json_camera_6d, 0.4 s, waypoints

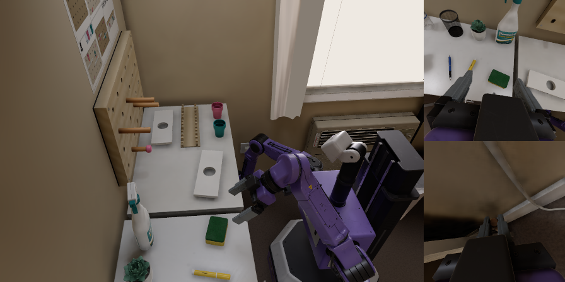R 131 229 2094, -34 -6 94, 81 49 33, 18. L 73 191 938, -69 56 45, -6 -67 74, 94. Base. Camera 1723, -2 -74 -67
{"right": {"position": [0.131, 0.229, 2.094], "rotation": [0.475, -0.872, 0.118, 0.810, 0.486, 0.328], "gripper": 0.018}, "left": {"position": [0.073, 0.191, 0.938], "rotation": [-0.717, -0.488, -0.497, -0.062, -0.666, 0.744], "gripper": 0.094}, "base": [0.000, 0.000, 0.000]}

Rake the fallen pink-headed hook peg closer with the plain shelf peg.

{"right": {"position": [0.112, 0.230, 2.101], "rotation": [0.395, -0.908, 0.144, 0.816, 0.418, 0.400], "gripper": 0.000}, "left": {"position": [0.073, 0.191, 0.938], "rotation": [-0.717, -0.488, -0.497, -0.062, -0.666, 0.744], "gripper": 0.094}, "base": [0.000, 0.000, 0.001]}
